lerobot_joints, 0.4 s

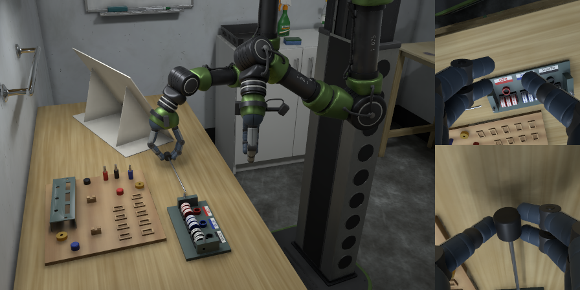R joints -17 -6 104 -7 -57 -152, 481 -82 41, 1 21 -98, -100 9 0, 17, tips 0 -17 144, 12 17 145, -12 17 146. L joints -10 -13 137 -41 -107 -123, 362 240 190, 0 0 -100, 42 91 0, 25, tips 0 22 145, 12 -20 146, -12 -21 147. Torso joints 666. Base. Camera 811 1077 710, -35 -81 -47, -92 39 1
{"right_j1.pos": -17.0, "right_j2.pos": -6.2, "right_j3.pos": 104.0, "right_j4.pos": -6.5, "right_j5.pos": -57.0, "right_j6.pos": -151.9, "right_grip.pos": 13, "right_thumb_x.pos": 0.0, "right_thumb_y.pos": -17.0, "right_thumb_z.pos": 144.2, "right_index_x.pos": 11.5, "right_index_y.pos": 16.8, "right_index_z.pos": 145.3, "right_middle_x.pos": -11.5, "right_middle_y.pos": 17.3, "right_middle_z.pos": 145.6, "left_j1.pos": -10.3, "left_j2.pos": -13.5, "left_j3.pos": 137.4, "left_j4.pos": -40.5, "left_j5.pos": -106.9, "left_j6.pos": -123.0, "left_grip.pos": 20, "left_thumb_x.pos": 0.0, "left_thumb_y.pos": 21.8, "left_thumb_z.pos": 145.2, "left_index_x.pos": 11.5, "left_index_y.pos": -20.0, "left_index_z.pos": 146.3, "left_middle_x.pos": -11.5, "left_middle_y.pos": -20.5, "left_middle_z.pos": 146.7, "t1.pos": 665.9, "forward.pos": 0.0, "left.pos": 0.0, "turn_left.pos": 0.0}

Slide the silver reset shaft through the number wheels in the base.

{"right_j1.pos": -17.7, "right_j2.pos": -4.9, "right_j3.pos": 101.3, "right_j4.pos": -7.7, "right_j5.pos": -55.8, "right_j6.pos": -150.2, "right_grip.pos": 2, "right_thumb_x.pos": 0.0, "right_thumb_y.pos": 2.7, "right_thumb_z.pos": 135.7, "right_index_x.pos": 11.5, "right_index_y.pos": -2.7, "right_index_z.pos": 136.7, "right_middle_x.pos": -11.5, "right_middle_y.pos": -2.1, "right_middle_z.pos": 137.1, "left_j1.pos": -10.3, "left_j2.pos": -13.5, "left_j3.pos": 137.4, "left_j4.pos": -40.5, "left_j5.pos": -106.9, "left_j6.pos": -122.9, "left_grip.pos": 20, "left_thumb_x.pos": 0.0, "left_thumb_y.pos": 21.4, "left_thumb_z.pos": 145.2, "left_index_x.pos": 11.5, "left_index_y.pos": -20.1, "left_index_z.pos": 146.2, "left_middle_x.pos": -11.5, "left_middle_y.pos": -20.2, "left_middle_z.pos": 146.4, "t1.pos": 665.9, "forward.pos": -0.1, "left.pos": -0.1, "turn_left.pos": 0.0}
